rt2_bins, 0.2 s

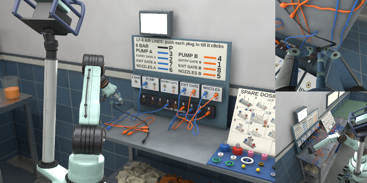R 498 396 979, 50 -26 -82, 26 95 -14, 5, tips 0 -22 145, 4 1 148, -5 0 148. Base. Camera -728 -995 1677, 67 67 -32, 70 -71 -3

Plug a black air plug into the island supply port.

0 149 128 125 108 124 185 167 128 128 128 128 128 128 128 128 128 128 128 128
